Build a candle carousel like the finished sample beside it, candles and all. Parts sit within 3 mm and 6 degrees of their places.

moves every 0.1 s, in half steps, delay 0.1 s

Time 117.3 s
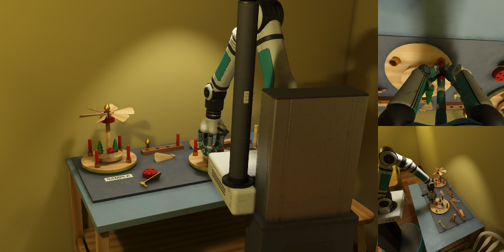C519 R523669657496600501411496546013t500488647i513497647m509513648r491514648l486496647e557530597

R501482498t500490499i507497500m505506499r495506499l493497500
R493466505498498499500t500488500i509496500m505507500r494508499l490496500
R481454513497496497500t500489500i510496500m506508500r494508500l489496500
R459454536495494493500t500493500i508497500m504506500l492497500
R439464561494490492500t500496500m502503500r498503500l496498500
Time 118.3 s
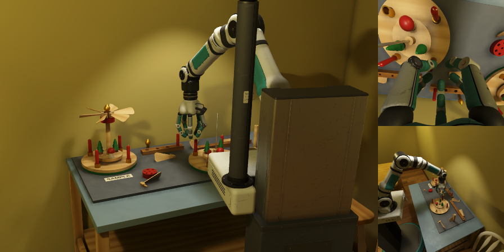C519 R503659684505600493408507538039t500473647i526492647m516522647r484522647l474491646e546541612

R451512613506500502500
R456512609511502506500
R464514603512502507500
R478512580509502508500
R491508555508502506500
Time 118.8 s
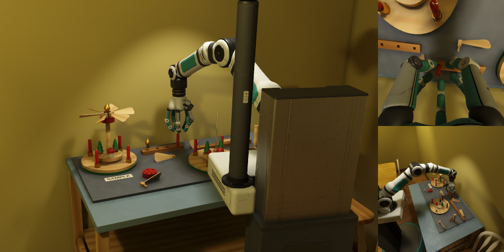C519 R491664713503600497408504539039t500473647i526492647m516522647r484522647l474491646e537564630

R498500527506502505500
hold
hold
hold
hold
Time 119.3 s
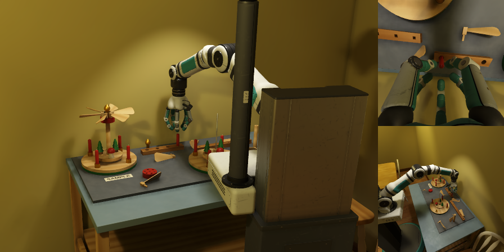C519 R490665719500600500408500540039t500473647i526492647m516522647r484522647l474491646e537569634

R501510498t500504500i496501500m498497500r502497500l503501500
R501522498t500505500i495501500m497496500r503496500l504502500
R500536500t500505500i495501500m497496500r503496500
R500542500t500505500i494502500m497496500r503496500l504502500
R500536497t500505500i495502500m497496500r503496500l504501500
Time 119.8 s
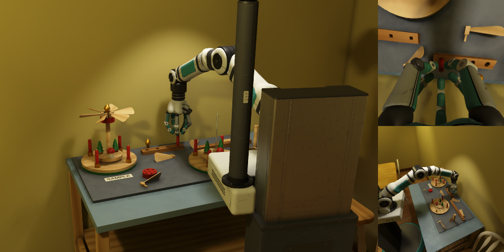C519 R490671719500600500408500540030t500478647i522493647m514519647r487519647l477493646e536572635

R501520498t500505500i494502500m497496500r503496500l505501500
R503508497t500505500i494502500m497496500r503495500l505501500
Rt500505500i494502500m497495500r503495500l505501500
Rt500505500i494502500m496495500r503495500l505502500
Rt500505500i494502499m496495500r504495500l505502500
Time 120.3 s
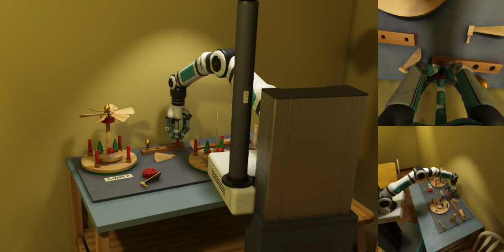C519 R489675719500600500408500540015t500485647i514496647m510513647r491513647l483494647e535574636

Rt500506500i493502499m496495499r504495499l505502500
Rt500500499i498500499r501499499l505502500
Rt500504497i494502496m497495497r504494496l504501497
R503498500t500508494i488504492m493491493r508489492l510503493
R503490500t500513493i483506489m490487490r511485490l514505490
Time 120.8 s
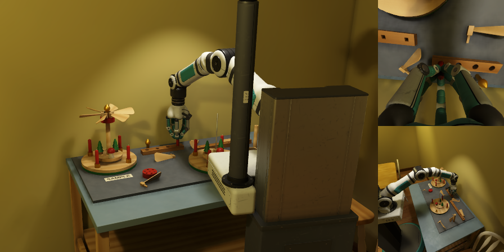C519 R489675719500600500408500540010t500487647i512496648m508510648r492511648l487496647e535574636

R501480498i483506489m490487490r511485489l515505490
R501468498
R503462497
R504466498
R503476500
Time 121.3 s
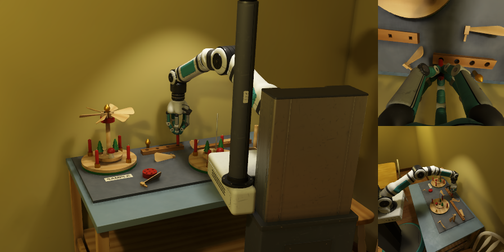C519 R489668719500600500408500540008t500488647i511497647m507510647r492510647l487496646e536572634

R501488498
hold
hold
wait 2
R520492501500502500500
R541486503500504500500
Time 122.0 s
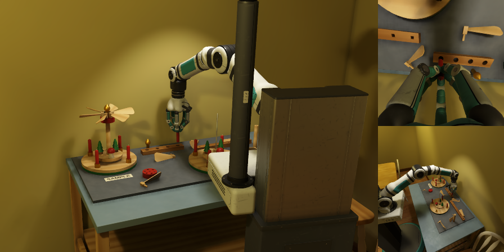C519 R489667719500600500408500540008t500488647i511497647m507510647r492510647l487496646e536570634

R574476504497506500500
R598470501496510502500
R614470494496512502500
R618472483497510500500
R618478470497508500500
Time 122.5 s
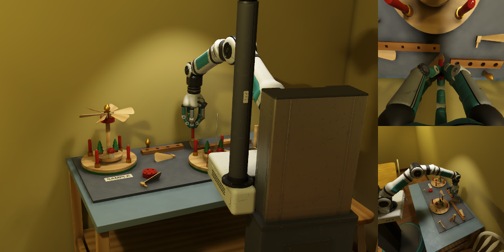C519 R510661719499600498412500547008t500488647i511497647m507510647r492511647l487496646e547560632

R616482461497506500500
R612484450500506500500
R605488439500508500500
R598492425500506500500
R587496417502504501500
